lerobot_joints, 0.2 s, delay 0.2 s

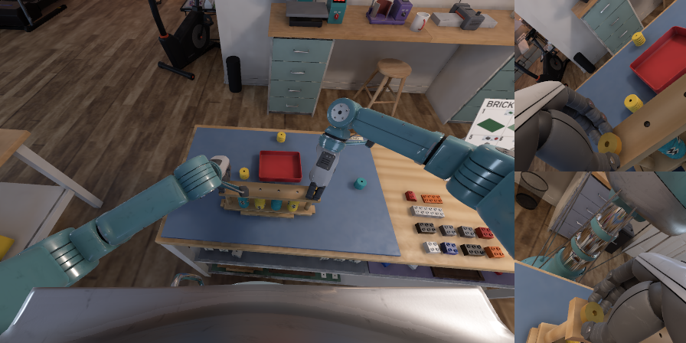R joints 61 31 -76 75 100 -92 -110, 395 -167 161, 1 1 -100, -86 50 0, 19, tips 14 31 124, 24 65 125, 7 63 125. L joints 28 25 -56 115 5 -88 59, 416 97 162, 0 0 -100, -100 0 0, 19, tips 13 -28 124, 23 -63 124, 6 -61 124. Torso joints 448. Base. Head 0 56. Camera 100 1 693, 56 0 -83, 0 -100 0
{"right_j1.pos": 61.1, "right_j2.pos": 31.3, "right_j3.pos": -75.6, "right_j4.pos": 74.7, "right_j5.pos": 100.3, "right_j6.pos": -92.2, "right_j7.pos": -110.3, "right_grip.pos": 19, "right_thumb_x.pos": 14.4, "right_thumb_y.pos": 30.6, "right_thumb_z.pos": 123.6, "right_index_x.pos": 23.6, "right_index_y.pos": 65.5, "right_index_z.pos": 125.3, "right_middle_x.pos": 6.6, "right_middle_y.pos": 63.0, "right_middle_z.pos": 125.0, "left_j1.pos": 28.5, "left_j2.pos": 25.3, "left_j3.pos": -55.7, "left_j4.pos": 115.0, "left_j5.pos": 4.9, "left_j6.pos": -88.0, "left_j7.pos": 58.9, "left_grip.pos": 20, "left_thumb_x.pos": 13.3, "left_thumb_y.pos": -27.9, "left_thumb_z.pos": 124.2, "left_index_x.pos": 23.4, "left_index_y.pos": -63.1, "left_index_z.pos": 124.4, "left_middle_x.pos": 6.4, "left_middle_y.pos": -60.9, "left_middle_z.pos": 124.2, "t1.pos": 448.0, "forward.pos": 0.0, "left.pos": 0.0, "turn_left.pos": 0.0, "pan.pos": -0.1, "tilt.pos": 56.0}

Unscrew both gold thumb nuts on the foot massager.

{"right_j1.pos": 65.4, "right_j2.pos": 23.0, "right_j3.pos": -82.1, "right_j4.pos": 69.4, "right_j5.pos": 94.3, "right_j6.pos": -104.8, "right_j7.pos": -133.8, "right_grip.pos": 6, "right_thumb_x.pos": 15.0, "right_thumb_y.pos": 30.4, "right_thumb_z.pos": 123.6, "right_index_x.pos": 23.5, "right_index_y.pos": 66.3, "right_index_z.pos": 125.3, "right_middle_x.pos": 6.4, "right_middle_y.pos": 64.0, "right_middle_z.pos": 125.1, "left_j1.pos": 26.4, "left_j2.pos": 11.5, "left_j3.pos": -53.5, "left_j4.pos": 107.4, "left_j5.pos": -11.4, "left_j6.pos": -107.7, "left_j7.pos": 78.3, "left_grip.pos": 6, "left_thumb_x.pos": 13.4, "left_thumb_y.pos": -27.3, "left_thumb_z.pos": 124.1, "left_index_x.pos": 22.5, "left_index_y.pos": -63.6, "left_index_z.pos": 124.5, "left_middle_x.pos": 6.5, "left_middle_y.pos": -61.2, "left_middle_z.pos": 123.3, "t1.pos": 448.4, "forward.pos": -0.1, "left.pos": -0.1, "turn_left.pos": 0.0, "pan.pos": -0.1, "tilt.pos": 56.0}
